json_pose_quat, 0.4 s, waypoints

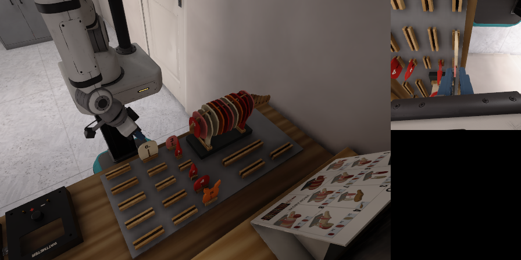R 352 12 925, -2 40 -92, -99 -10 -2, 12. Base. Camera 853 -107 1495, -55 38 -74, 55 84 3
{"arm": {"position": [0.352, 0.012, 0.925], "rotation": [0.144, -0.729, 0.654, 0.146], "gripper": 0.012}, "base": [0.000, 0.000, 0.000]}

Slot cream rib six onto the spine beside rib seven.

{"arm": {"position": [0.349, -0.006, 0.892], "rotation": [0.153, -0.688, 0.693, 0.154]}}
